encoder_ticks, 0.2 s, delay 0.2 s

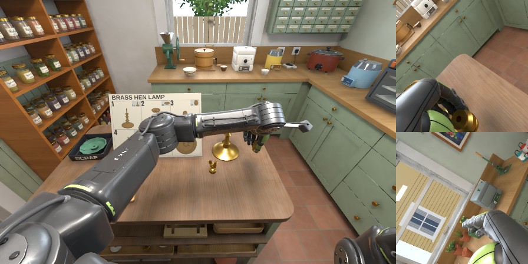R joints 55 -1 -6 138 -63 -100 89, 408 -361 1355, 93 -36 10, -34 -93 -12, 96, tips 15 -12 123, 21 106 124, 4 106 125, -13 107 122, -28 104 102. L joints 82 15 -78 79 44 -89 74, 610 44 1012, 0 1 -100, -97 -25 0, 23, tips 16 -28 124, 21 -67 126, 4 -64 125, -12 -58 121, -28 -60 109. Torso joints 454. Base. Head 27 38. Camera 102 38 1436, 70 36 -61, 45 -89 0
2675,2038,1976,3623,1327,910,3064,96,15,-12,123,21,106,124,4,106,125,-13,107,122,-28,104,102,2978,2216,1161,2944,2549,1040,2894,23,16,-28,124,21,-67,126,4,-64,125,-12,-58,121,-28,-60,109,454,0,0,2048,2355,2477

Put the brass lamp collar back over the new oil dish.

2676,2038,1976,3623,1327,910,3064,96,15,-12,123,21,106,124,4,106,125,-13,107,122,-28,104,102,3062,2212,1216,2843,2586,985,2828,8,17,-50,117,20,-51,121,5,-58,123,-12,-58,121,-28,-60,109,454,0,0,2048,2354,2479
